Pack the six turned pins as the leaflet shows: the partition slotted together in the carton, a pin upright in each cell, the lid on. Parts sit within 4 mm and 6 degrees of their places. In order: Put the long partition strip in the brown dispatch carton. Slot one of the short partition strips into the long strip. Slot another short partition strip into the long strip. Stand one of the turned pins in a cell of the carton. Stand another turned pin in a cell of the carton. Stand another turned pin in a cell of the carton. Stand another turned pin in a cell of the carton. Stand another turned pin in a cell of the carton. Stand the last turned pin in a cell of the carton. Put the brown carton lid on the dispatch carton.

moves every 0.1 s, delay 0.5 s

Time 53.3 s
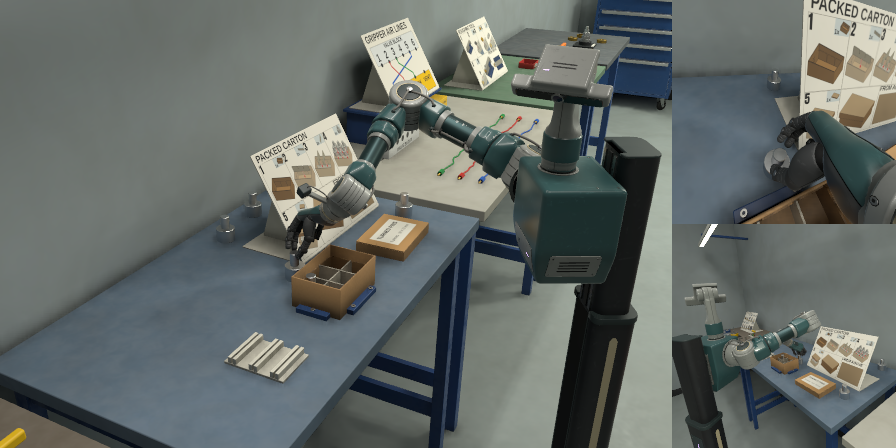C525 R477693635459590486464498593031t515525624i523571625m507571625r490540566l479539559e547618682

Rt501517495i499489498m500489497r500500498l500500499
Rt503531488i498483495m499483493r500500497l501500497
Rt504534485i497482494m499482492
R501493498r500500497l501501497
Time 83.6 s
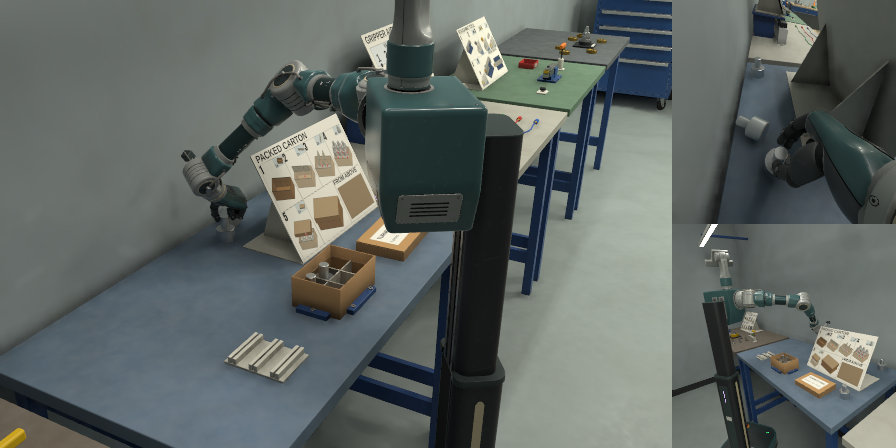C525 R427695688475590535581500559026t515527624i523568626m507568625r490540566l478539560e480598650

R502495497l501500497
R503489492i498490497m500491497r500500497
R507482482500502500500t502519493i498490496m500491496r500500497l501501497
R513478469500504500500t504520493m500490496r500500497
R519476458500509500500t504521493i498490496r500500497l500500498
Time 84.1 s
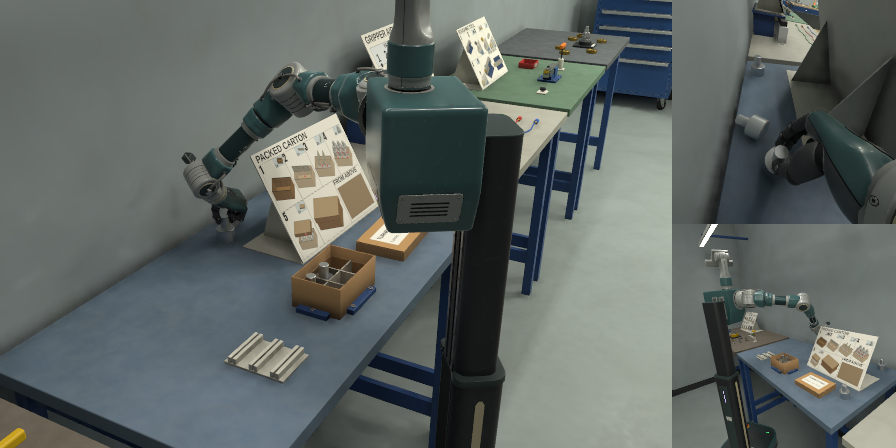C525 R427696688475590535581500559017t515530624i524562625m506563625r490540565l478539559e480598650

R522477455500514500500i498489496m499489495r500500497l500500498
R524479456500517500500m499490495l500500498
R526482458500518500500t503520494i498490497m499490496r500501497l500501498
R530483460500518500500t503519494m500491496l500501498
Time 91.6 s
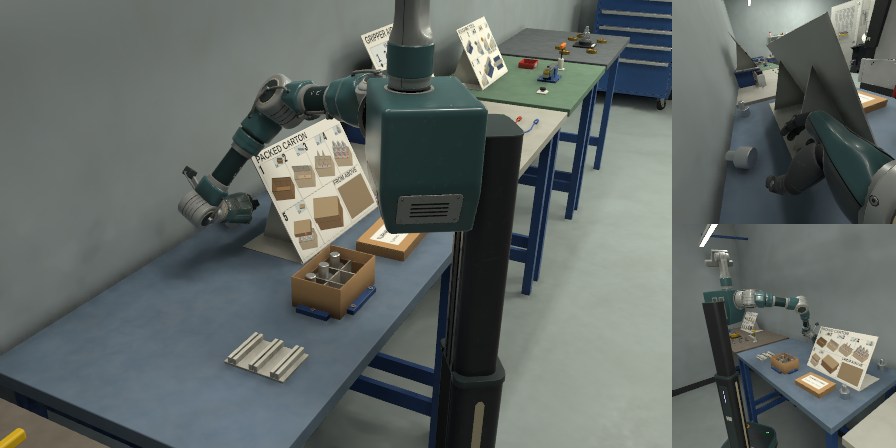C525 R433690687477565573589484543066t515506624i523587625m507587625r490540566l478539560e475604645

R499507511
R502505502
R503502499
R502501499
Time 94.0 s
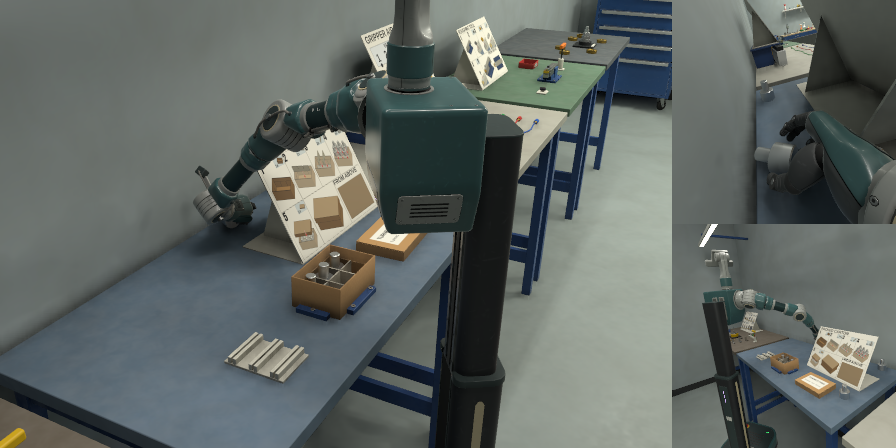C525 R428704710467566567586493550062t515509624i523586625m507586625r490540566l479539560e475617639

Rt500509500i500492500m500492500
Rt500504500i500499500m500498500
Rt501516499i499493500m500493499r500501498l500500498
Rt500502500i500496500m500496500r500501500l500499500
Rt500498500m500495500l500500501
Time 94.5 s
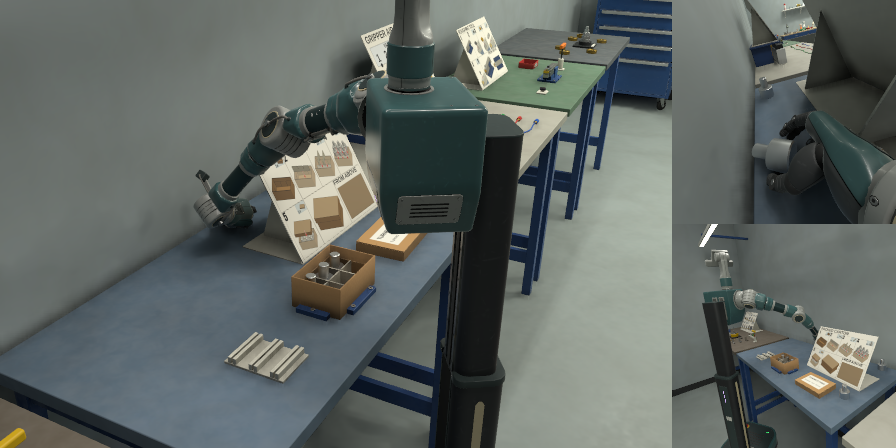C525 R428706710467566567586493550061t515509624i524585626m507585625r490540566l479539560e474619638

Rt500506499i500497499l500500501
Rt502521496i499492499m500493498r500500497l500501498
Rt503533491i499487497m499488496
Rt503530492i499487498l501500497
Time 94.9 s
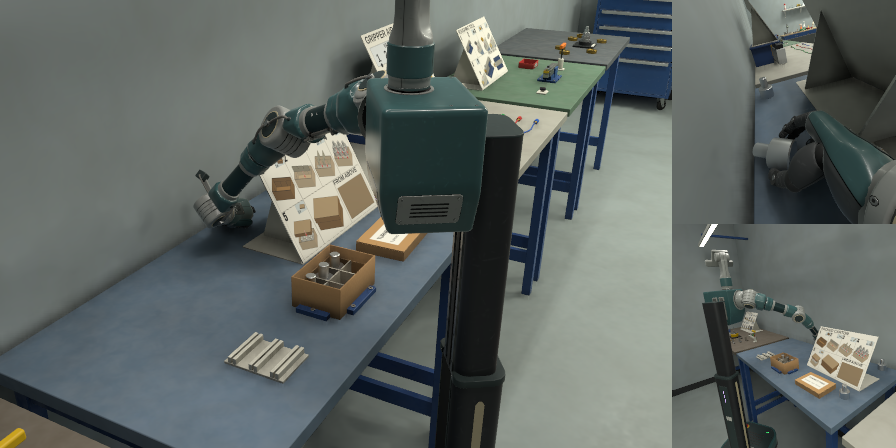C525 R428706710467566567586493550046t515518624i523579626m507579625r490541565l479539559e474619638

Rt502527493i499486498m500487496r500500497l501501498
Rt502525494i499487498m500488497l501501498
Rt502522495i499489498m500489497r500500497l500500498
Rt501519496i499490499m500491498r500500497l500500498
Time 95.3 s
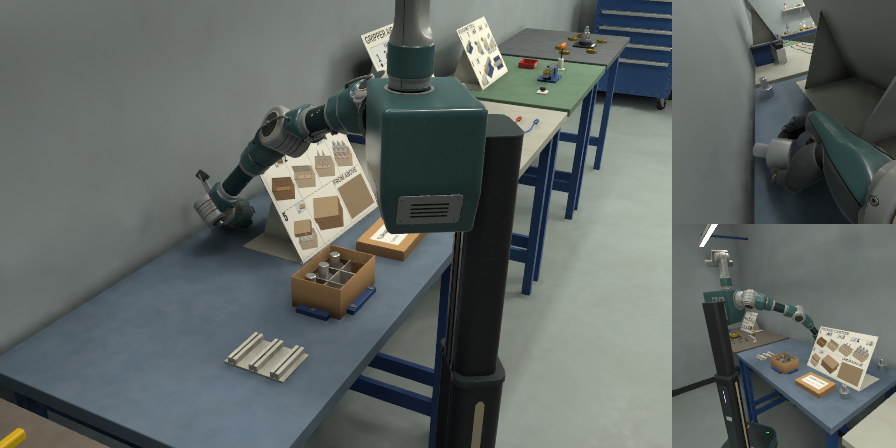C525 R428706710467566567586493550044t515519624i524578625m506577625r490541564l479540558e474619638

Rt501516497i499492499m500492498l500500498
Rt501515497i499493499m500493498r500501497l500501498
R501496498t502521496i499490499m500491498l500501498
R501494495t502524494i499489498m500489497l500501498
R498492487500501500500t502525494i499488498r499501498
R495493474500503501500m499488497
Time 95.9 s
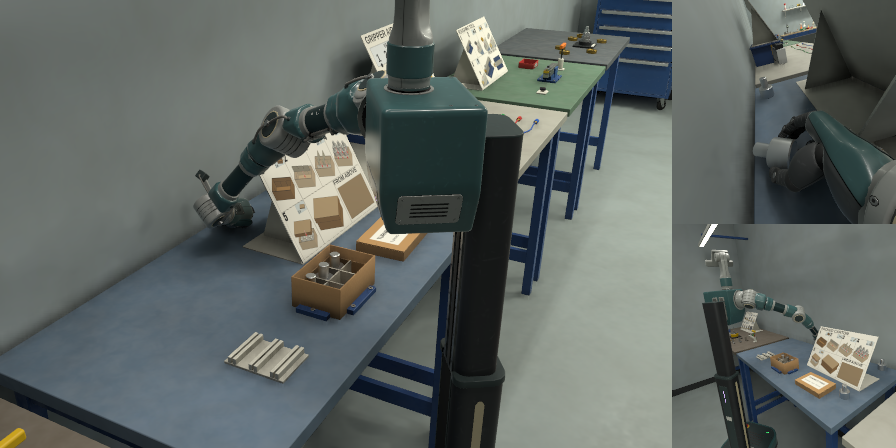C525 R428706710466566567586493550044t515519624i524577625m506577625r490541559l479540554e474619638

R492494462500503501500t505524494r499501499
R491494455500503500500
R493494455500504500500
R494496456500504500500t505523495i498489499m501489497
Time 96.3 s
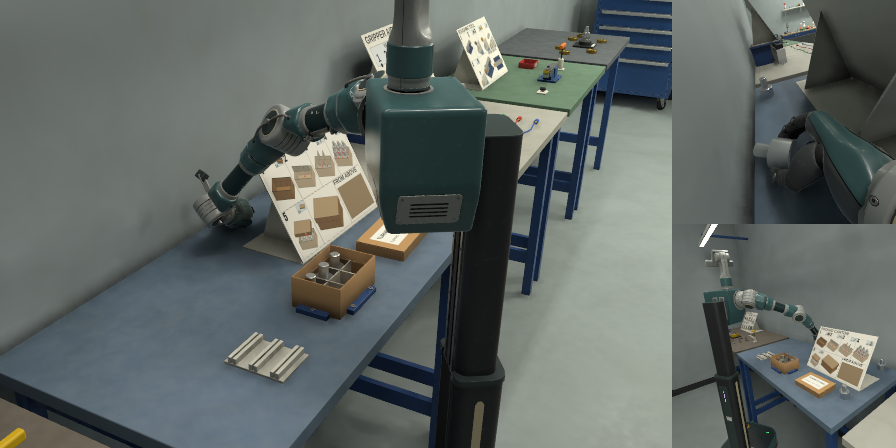C525 R428705708467566567587493550043t513519624i524577625m506578625r490542557l478541552e474617639

R496498456500504500500
R498497456501504500500t505522495i499490498
R500497455501504500500t505521495i499490498m500490497
R503497455500504500500t505520496i499491498
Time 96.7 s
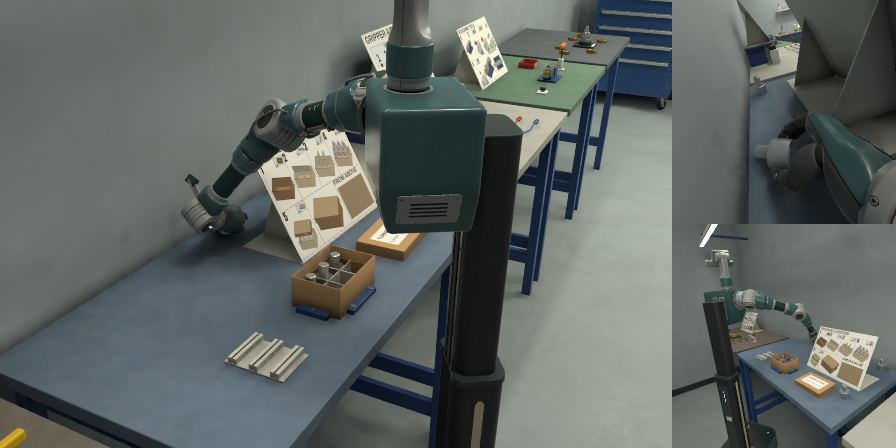C525 R423703692470566568589494546043t514519624i524577625m505577625r490542556l478542551e471615637

R505498455500504500500
R507498456500504500500t505521496
R510498456500504500500
R512498457500504500500t504522495i499490499
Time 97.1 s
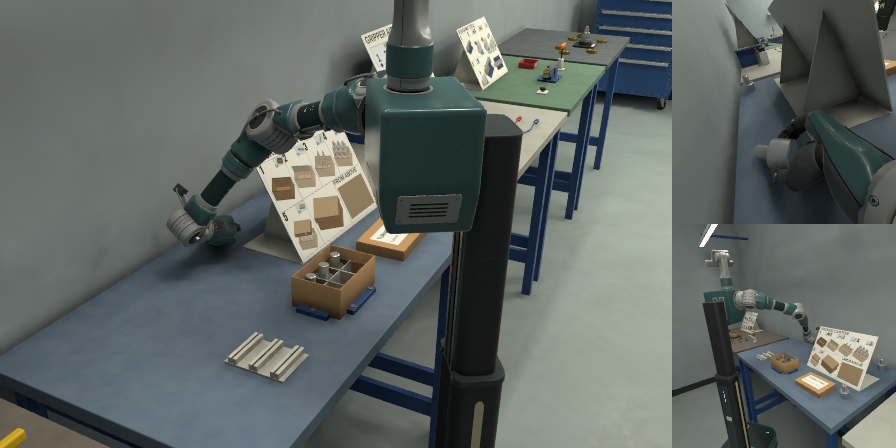C525 R422703675473566570591493541044t514519624i523577625m506577625r490542556l478542551e467615633

R516499458500504500500e493502490
R519500459500503500500
R522499461500503500500
R526499463500504500500
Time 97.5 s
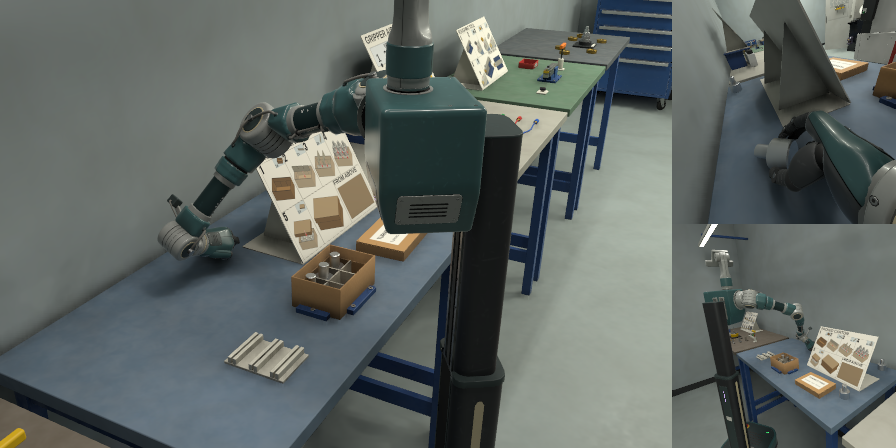C525 R424703657477566571593493536044t515518624i523577625m506577625r490542556l478542551e464616630

R527500468500504500500
R525500474501503500500
R519501482501503500500
R510504490
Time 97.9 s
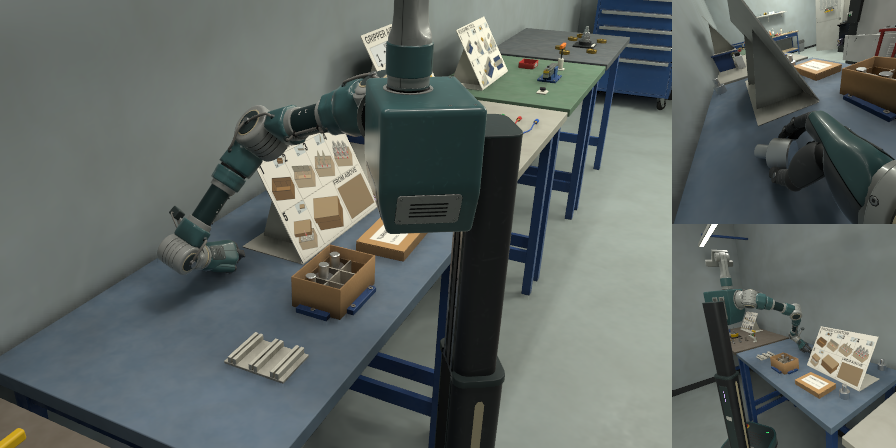C525 R430703641480566572595494532044t515519624i523577626m506577625r490542556l478542551e462617627

R503506497t502511498i500495499m500495499
R501504500t499500500i500499500m500500501
Rt499499500i500501500m500501500
Rt499498500i499501500m500502500
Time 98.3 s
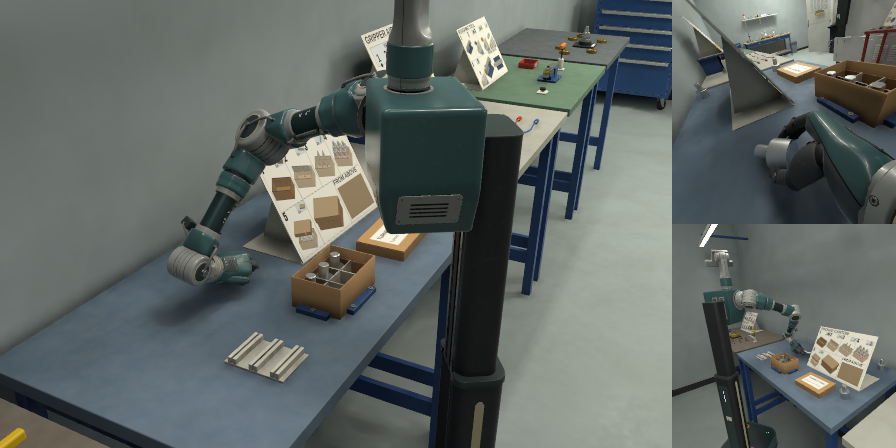C525 R439704630483566573596494527044t515519624i523577626m506577625r490542556l478542551e463619626

Rt500498500i499502500m500502499
Rt500498500i500502500m500503500
Rt500491500i500508500m500508500r500500503l500499502
Ri501507500r500499504l501497503
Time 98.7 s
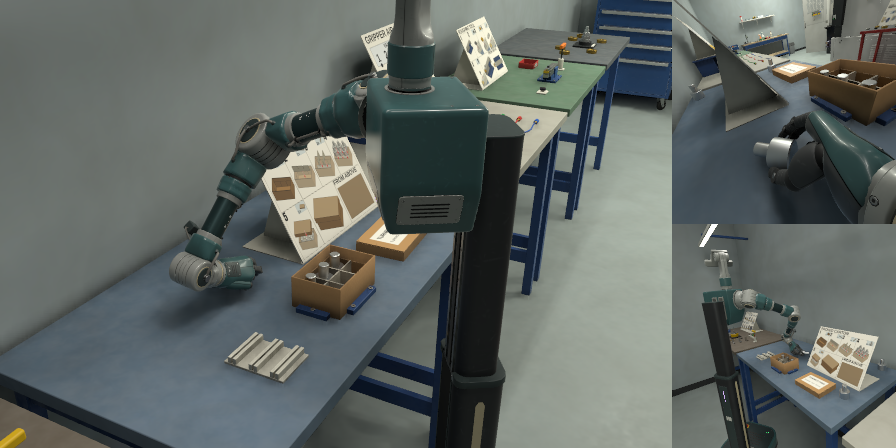C525 R440705629484565574596494526047t515517625i524579626m506578626r490542556l478542551e463620625

Ri500504500m500504500r501497504l501498505
Rt500498500r500499505
Rr500500504
Rm501500500r500500504l500500502
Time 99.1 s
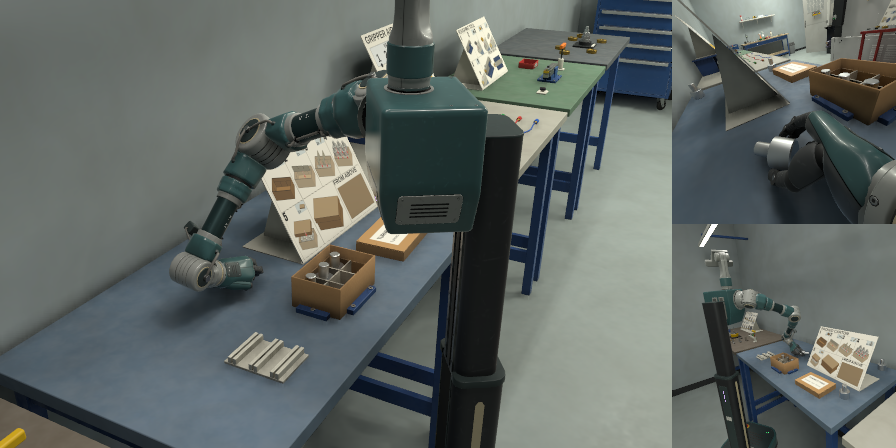C525 R440706630484566574596493526054t515513625i523582626m506582625r490542557l478541552e463620625

Ri501500500r500500502l500500502
Rr500500502
Rl500500502
hold
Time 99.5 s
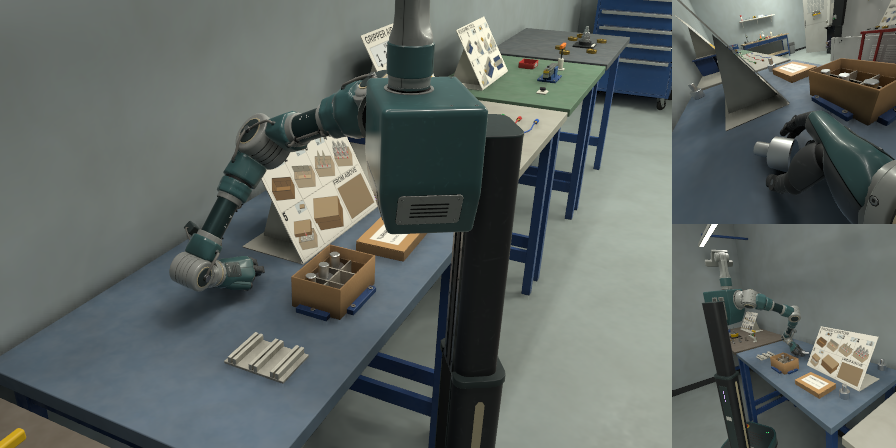C525 R440706630484566574596493527064t515507625i523587626m506586625r490541563l479539557e463620625

hold
hold
R500500499
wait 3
R501498500496500499500
R501497500493500498500
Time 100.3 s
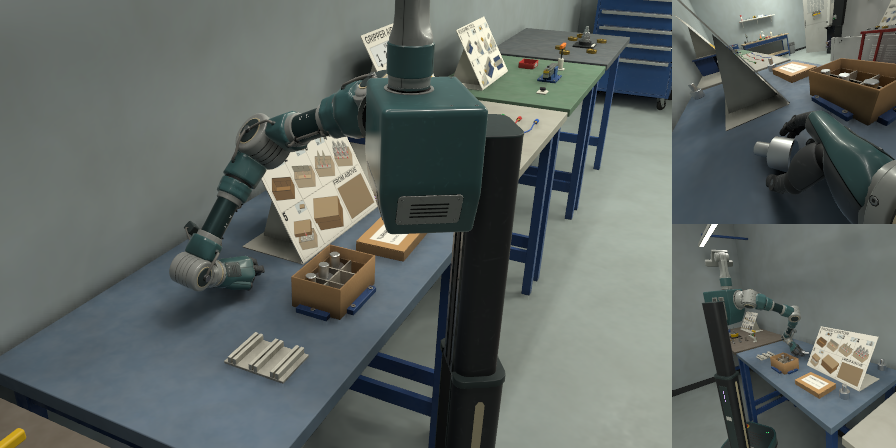C525 R440706630484566574596493527064t515507625i524586626m507586625r490541566l478539560e463620625

R501496501488501497500
R501496501485501496500
R500495501482501495500
R500495501481501495500
R500496501481501495500
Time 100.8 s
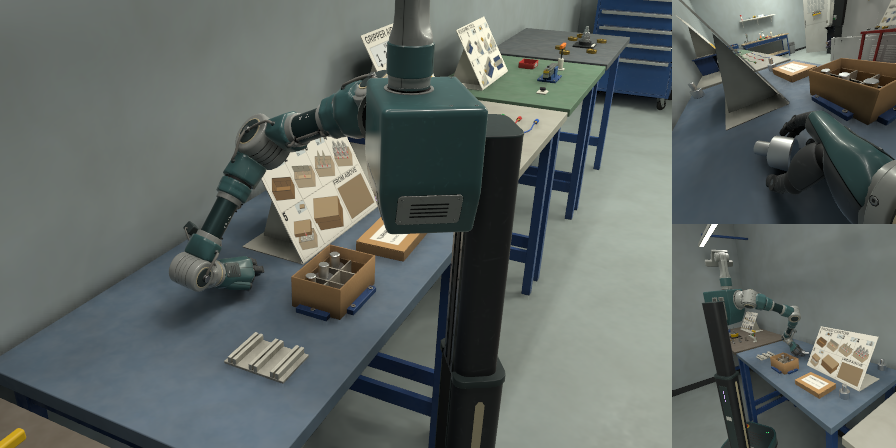C525 R439706630485568571596494527064t515507625i524586626m507586625r490541566l478539560e463619627

R501496502481501495500
R500496501481501495500
R500496502481502495500
R500497502481502495500
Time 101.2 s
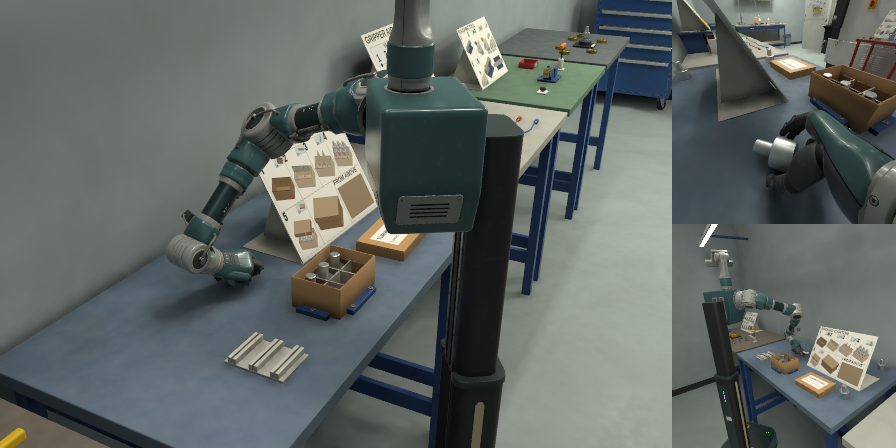C525 R440705630490583555596494527064t515507625i524586626m507586625r490541566l478539560e467614634

R500497502481501495500
R501498502481501496500
R500498502481501496500
R500499502481501496500
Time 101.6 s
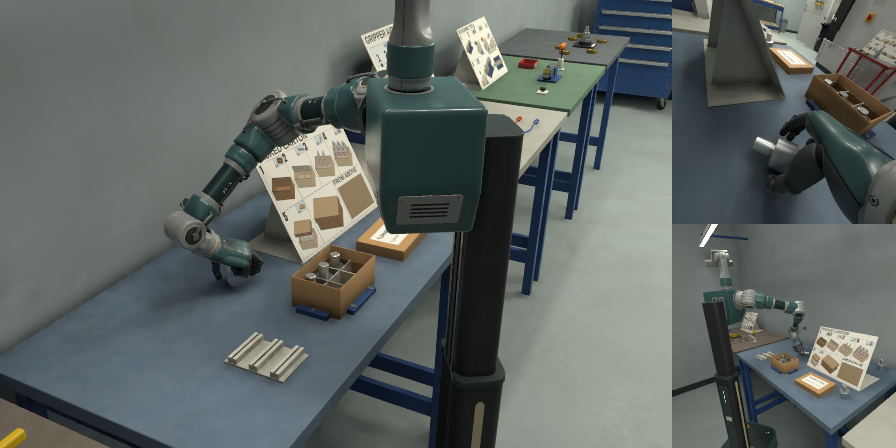C525 R440704630496595531596495527064t515507625i524586626m507586625r490541566l478539560e472610640

R500499502481501495500
R501499502481501495500
R501500502481501496500
R500500502481502496500
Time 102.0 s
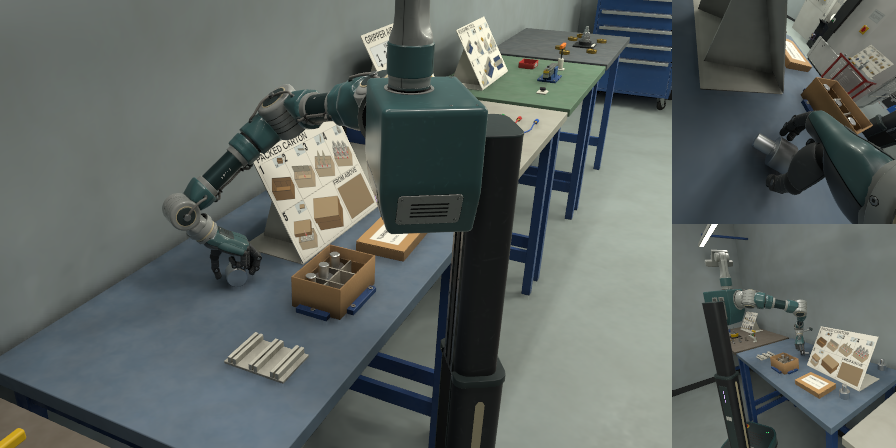C525 R440704630503600505596496527064t515507625i524586626m507586625r490541566l478539560e475609644

R500501502481501496500
R500501502481501496500
R501501502481501496500
R501501502482501497500
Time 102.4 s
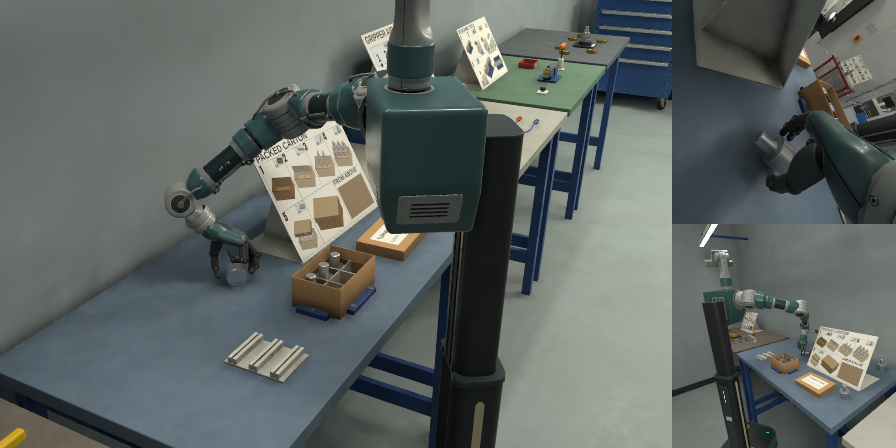C525 R440703630509597477596497526064t515507625i524586626m507586625r490541566l478539560e477610644

R501501502483501497500
R501501501486501497500
R501501499490500498500
hold
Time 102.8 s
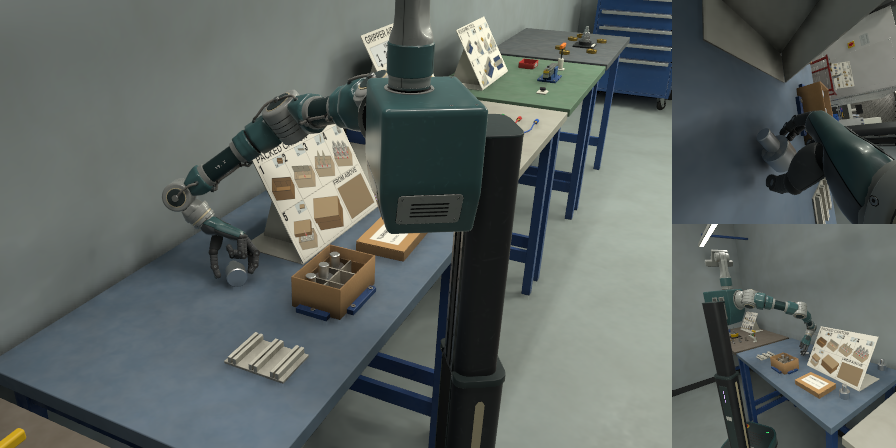C525 R440704631513587452597499525064t515507625i524586626m507586625r490541566l478539560e475614641

R502499499499500500500
hold
R502499499500500500500
hold
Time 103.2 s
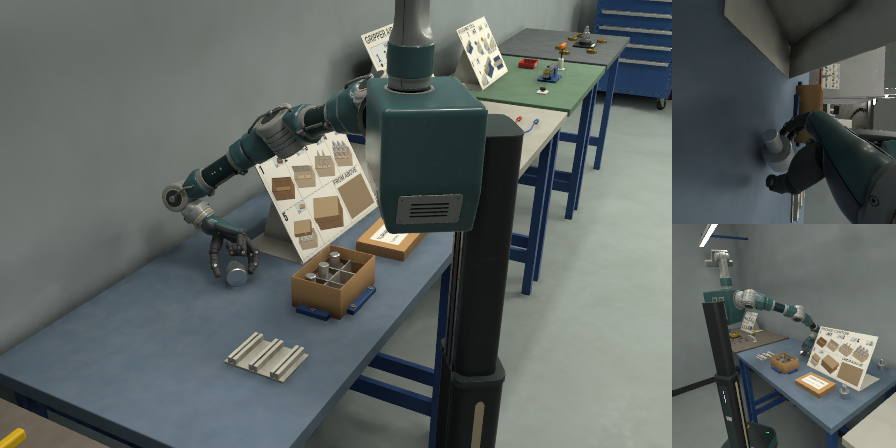C525 R439704631516573433597500524064t515507625i524586626m507586625r490541566l478539560e471620635

hold
R504501499
R506502499501499501500t500508500i499497500m500496500r500500499l501500499
R506501499t500502500i500499500m500498500r500500501l501500500
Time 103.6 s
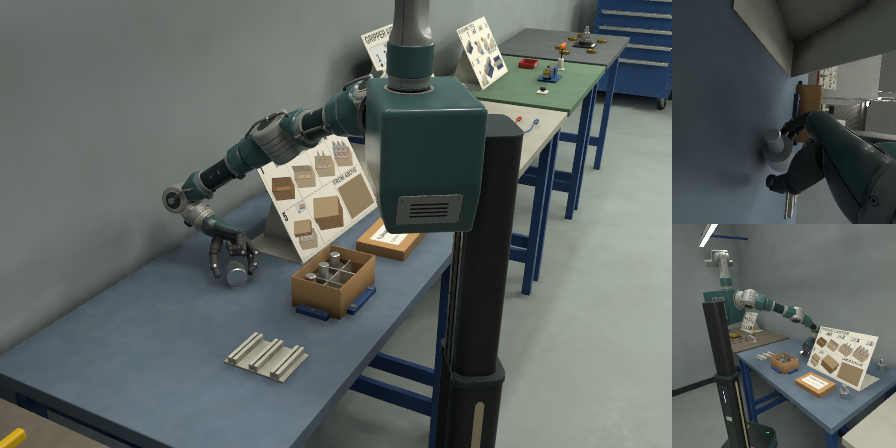C525 R439704631516571431597501524064t515507625i524586626m507586625r490541566l478539560e471621634

Rt500506500i500494500m500493500
Rt500509500i500489500m500490500r500500501
Rt500502500i500496500m500499500
Rt501516497i499494499m499493498r500500498l500500498
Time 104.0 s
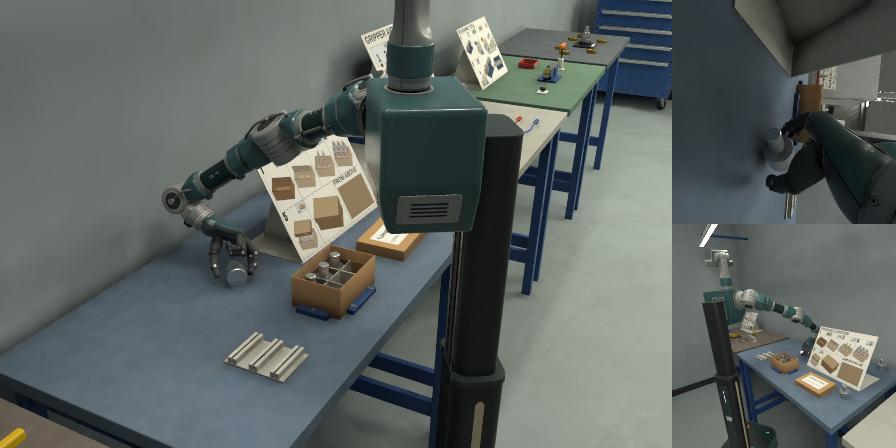C525 R440705631516571431597501524064t515507625i524586626m507586625r490541566l478539560e471621635

R502499499t502529493i499490498m499488496r500500497
Rt503537489i498484497m499483495r500500497l501500497
R503499499501500500500t503533490r500500497
R503498498504500501500t503534489i499482496m500481495r500500497l501500497
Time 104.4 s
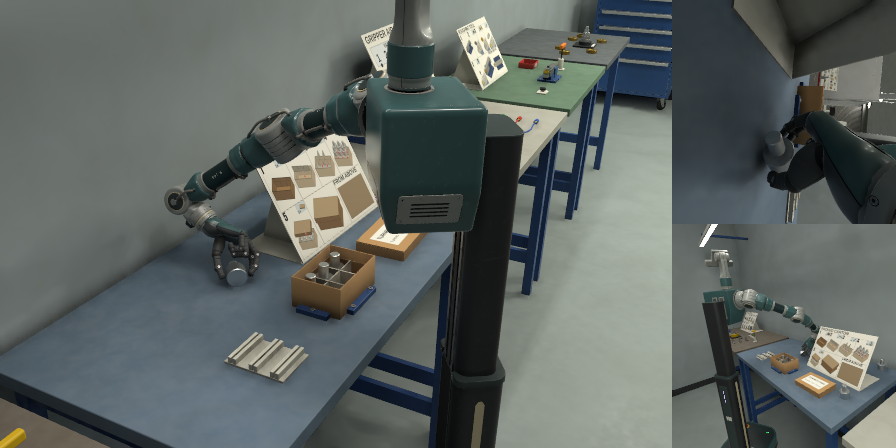C525 R441705631516571432597501525048t515515625i524578626m507577625r490541566l479539560e472621635

R503497496508500502500t503531491i499484497m500483496r500500497
R504495494512500503500t502528492i499485497m500485496r500500497l500500498
R504494492515500504500t501524494i499488498m500487497r500500497l500500498
R503494491517500504500t500521495i499490498m500489498l500500498
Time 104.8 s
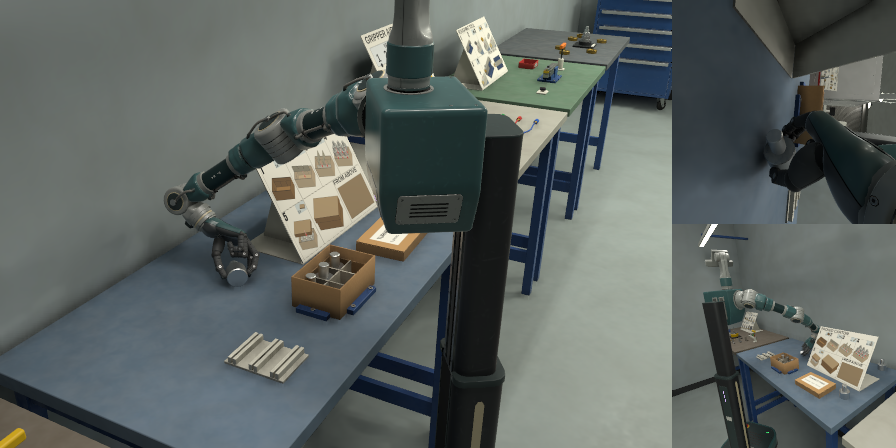C525 R440705631516571432597501525043t515519624i523577625m506577625r490540563l479539557e472621635

R503494490518501505500t500518497i499492499m500490499r500501497l500501498
R503494490518501505500t500516497m500491499e504485509
R503495490518500505500t500515497i499493499m500491498l500501499
R502496491518500505500m500492498r499501499l500501499
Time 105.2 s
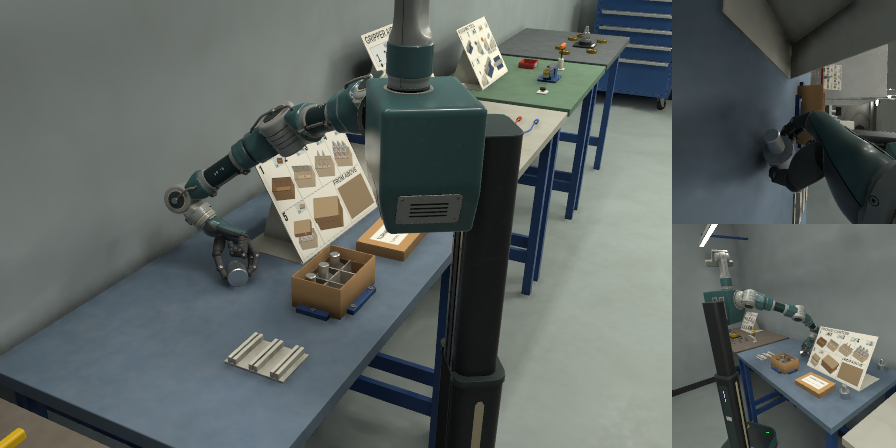C525 R441704630514580441597501525043t516519624i524577625m506577625r490540560l479539554e476615642

R503496490517500505500
R503497491517500505500t500517497i499492499m500491498r500502499l500501499
R503497491518500505500t500519496i499491498m500490497
R503498491518500505500
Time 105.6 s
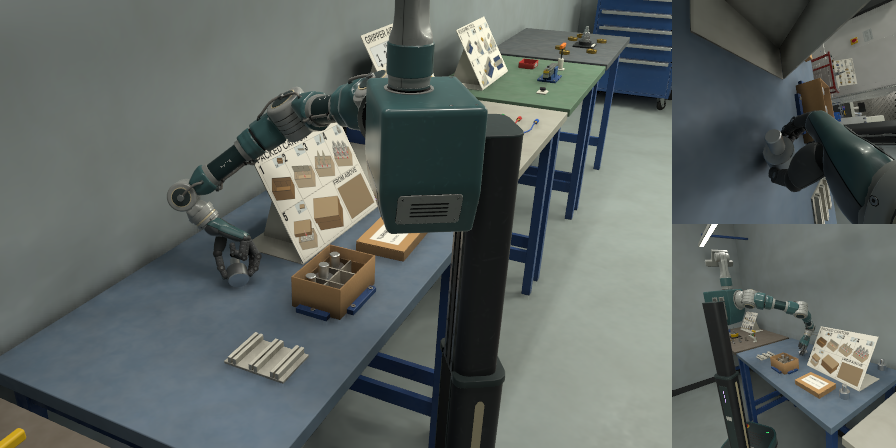C525 R441703628508593464597501524044t516518624i524577625m506577625r490541557l479540552e479609646

R503498490518500505500
R503498490518500505500i499491499
R503499490518501505500t501520496m500489498r499500500
R503500491518501505500
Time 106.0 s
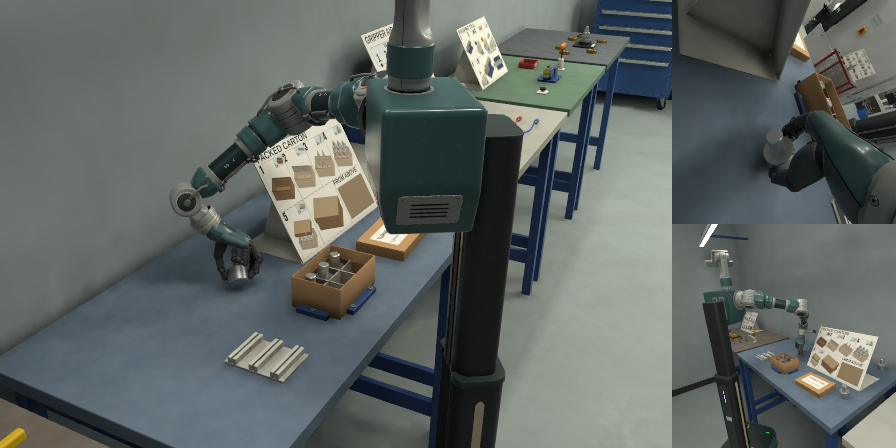C525 R442703625502599488597501525044t516518624i524577625m506577625r490542556l478541551e478607646

R503500491518500505500
R503501492518500504500
R503502492518500504500
R503502492518500505500t502518496m500490497
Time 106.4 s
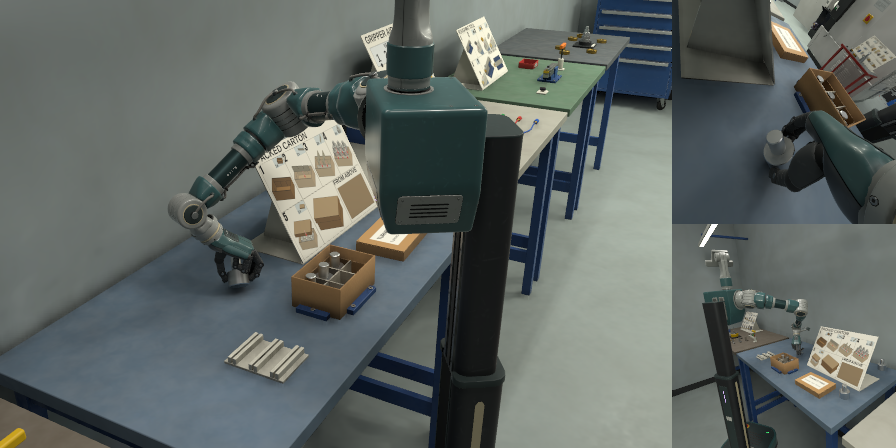C525 R442703623495599513597501525044t515518624i524577625m506577625r490543556l478542551e474609643

R503502492518500505500
R503503492518500505500t502517497i499492499
R503503493518500505500
R502503493515500504500e489510479
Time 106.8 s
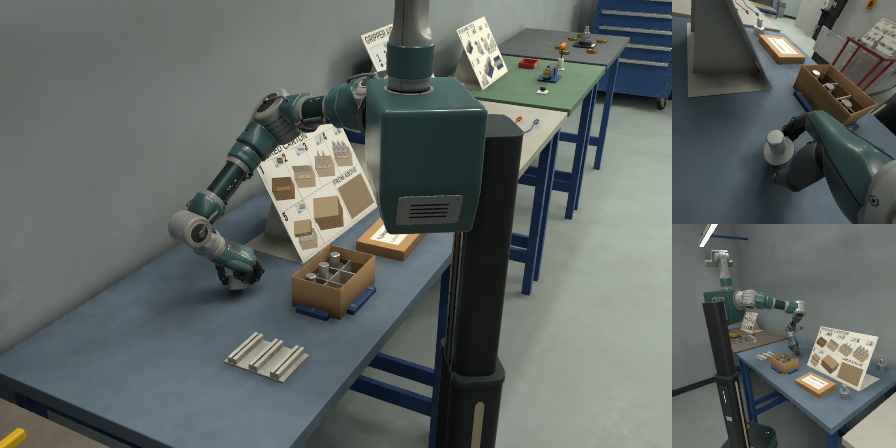C525 R442704621490592538597501525044t514518624i524577625m507577626r490543556l478542551e469613637

R502500495511500503500t503518497
R501499496
R501500499502500501500t502514498i499494499m500493498
Rt501505500i500498500m500498500
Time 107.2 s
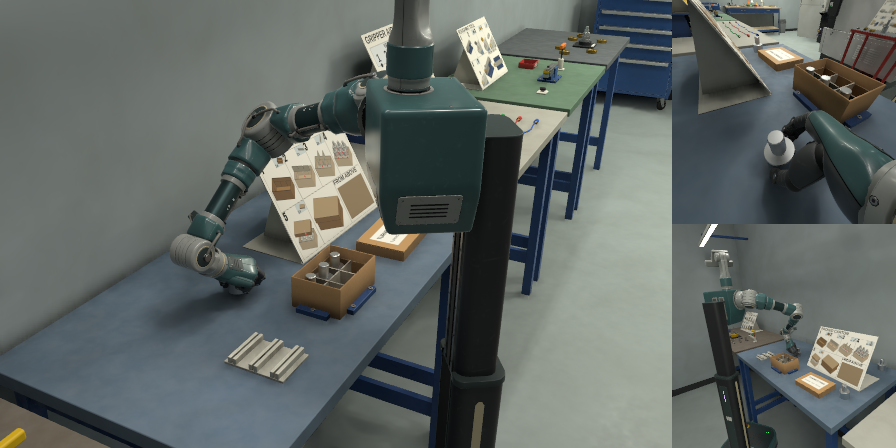C525 R443705618484579559597501525044t514518624i524576625m507577625r490543556l478542551e464618628

Rt500499500i500501500m500501500
Rt500499500i500502500
Rt500499500i500502500m500502500
Rt500498500i500502500m500502500
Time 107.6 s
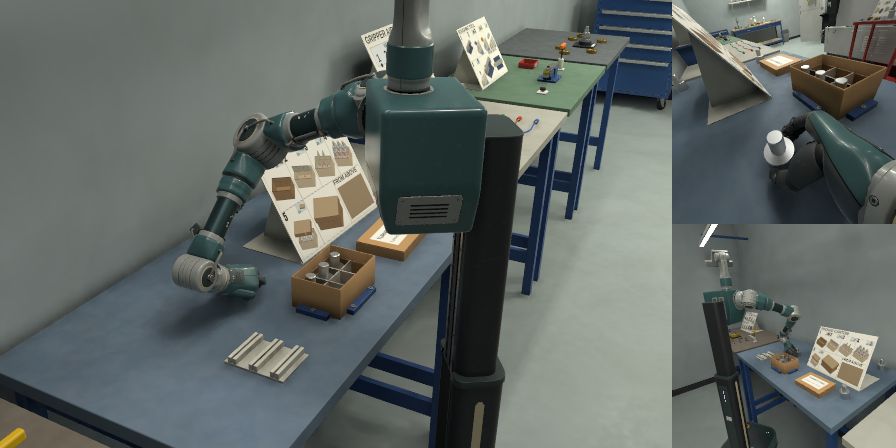C525 R443706617482570569597501525044t514518624i524576626m506576625r490543556l478542551e461620624

Rt500494500i500505500m500506500r500499501l500499501
R502500499t500493500i500507500m500507500r500499502
Ri500505500m500505500r500498506l500499504
Rt501497500r500499504
Rt501499500r501498504l501499506
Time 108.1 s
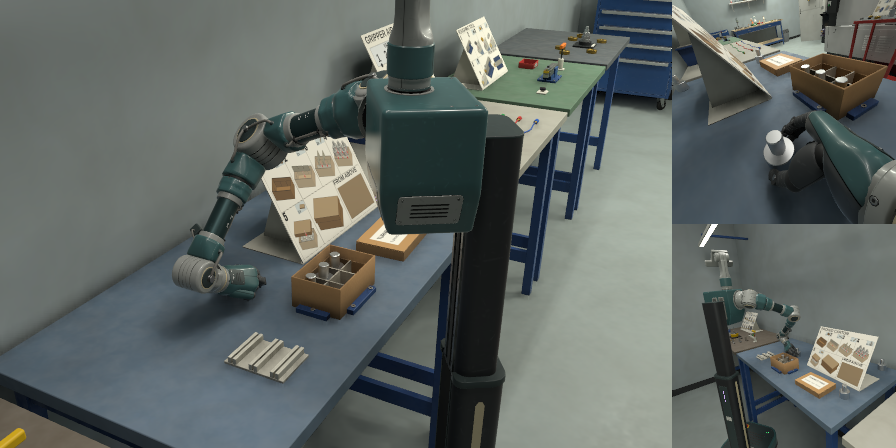C525 R443706618482570569597501525049t514515625i524579626m506579625r490543556l478542551e461620624

Rr501498503
Rr500499503l500500503
Rl500500502
Rr500500502
